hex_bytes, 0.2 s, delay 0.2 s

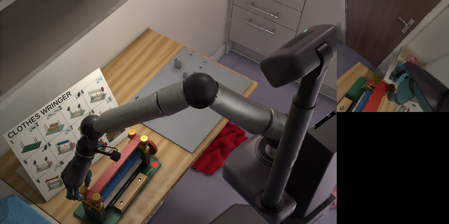R -272 1358 761, 0 100 1, -54 1 -84, 32, tips 9 20 125, 24 66 125, 6 67 125, -10 40 66, -22 39 60. Base. Camera 1534, 0 78 63, 100 0 0

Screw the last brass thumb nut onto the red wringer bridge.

6CE7D47F8800800800BD67E97F3804800800800800800800800800800800800800800800800
